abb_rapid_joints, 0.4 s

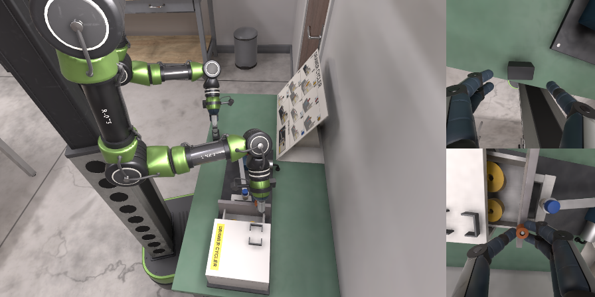R joints -1 -15 107 -37 -95 -86, 354 -277 113, 0 4 -100, 9 99 4, 9, tips 0 -14 145, 12 14 147, -12 12 146. L joints 3 -24 104 44 -92 79, 276 144 75, -6 -9 -99, -10 -99 9, 88, tips 0 52 145, 12 -53 147, -12 -53 147. Torso joints 824. Base. Camera 224 -687 901, 6 64 -76, 98 -18 -8
T_ROB_R: MoveAbsJ [-0.9,-15.4,106.6,-37.4,-94.9,-86.1], vmax, fine, tool0;
T_ROB_R: g_MoveTo 9.5;
T_ROB_R: Set_thumb [0.0,-13.7,145.0];
T_ROB_R: Set_index [11.5,14.1,146.7];
T_ROB_R: Set_middle [-11.5,11.7,146.2];
T_ROB_L: MoveAbsJ [3.3,-23.6,104.3,44.2,-92.0,79.1], vmax, fine, tool0;
T_ROB_L: g_MoveTo 87.9;
T_ROB_L: Set_thumb [0.0,52.3,145.4];
T_ROB_L: Set_index [11.5,-52.7,146.9];
T_ROB_L: Set_middle [-11.5,-52.8,146.9];
Set_torso [824.3];
Set_base [0.0,0.0,0.0];

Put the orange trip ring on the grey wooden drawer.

T_ROB_R: MoveAbsJ [-2.1,-19.5,115.3,-39.5,-94.6,-84.5], vmax, fine, tool0;
T_ROB_R: g_MoveTo 19.3;
T_ROB_R: Set_thumb [0.0,-19.2,145.3];
T_ROB_R: Set_index [11.5,19.8,147.0];
T_ROB_R: Set_middle [-11.5,17.1,146.5];
T_ROB_L: MoveAbsJ [-2.7,-14.6,91.8,40.4,-94.8,91.6], vmax, fine, tool0;
T_ROB_L: g_MoveTo 74.7;
T_ROB_L: Set_thumb [0.0,44.6,145.3];
T_ROB_L: Set_index [11.5,-47.3,146.9];
T_ROB_L: Set_middle [-11.5,-47.5,146.9];
Set_base [-0.1,0.1,0.0];
